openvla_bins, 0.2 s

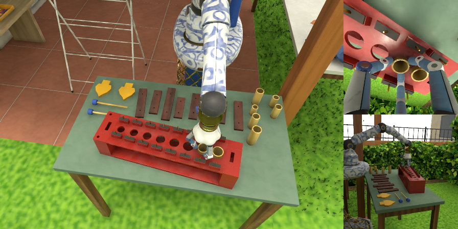R 114 121 875, 0 60 80, 96 22 -16, 38, tips 0 -28 146, 24 14 146, -22 13 146. Base. Camera 901, 0 -61 -79

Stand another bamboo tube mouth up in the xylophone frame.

128 127 126 128 128 128 75 128 125 128 130 129 128 127 128 128 128 128 128
